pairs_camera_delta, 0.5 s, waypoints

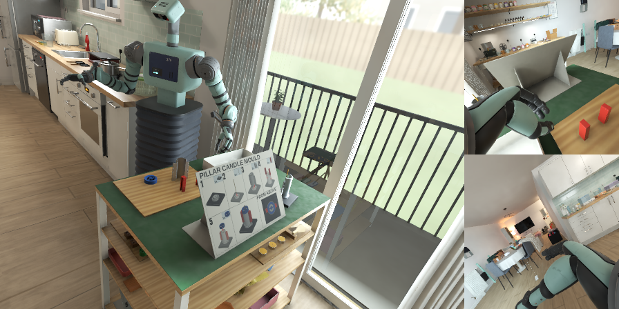R -803 -362 1419, 30 62 -73, -92 -1 -39, 81, tips 13 -10 103, 18 89 104, 3 90 105. L -61 -24 1321, -54 84 6, -62 -44 66, 13, tips 13 -26 104, 20 -52 105, 6 -52 105. Base. Camera 723, 16 -90 -42

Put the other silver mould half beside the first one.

R: position x=-1 y=+0 z=+0 rotation rx=+0.0 ry=+0.0 rz=-0.1 | L: position x=-178 y=+13 z=-1 rotation rx=-4.7 ry=+18.3 rz=+8.1 grip=+1 thumb thumb_x=+0 thumb_y=+0 thumb_z=+0 index index_x=+0 index_y=-1 index_z=+0 middle middle_x=+0 middle_y=+0 middle_z=+0 | base forward=+0 left=+0 turn_left=+0.0
